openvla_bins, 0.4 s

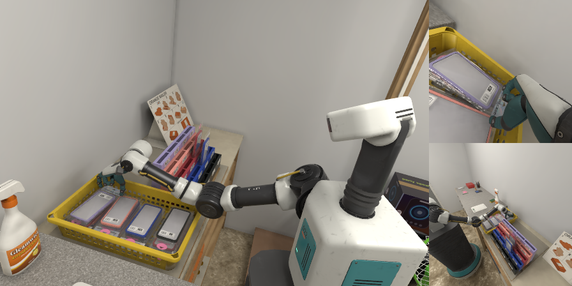R -398 185 1122, -14 88 45, -95 -24 18, 51, tips 15 9 124, 21 42 64, 4 107 125, -10 38 59, -21 38 54. Base. Camera 1650, 13 -88 -45

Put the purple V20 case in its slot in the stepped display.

128 130 129 128 128 128 126 129 130 129 128 128 128 128 128 128 128 128 128 128 128 128 128 128 128
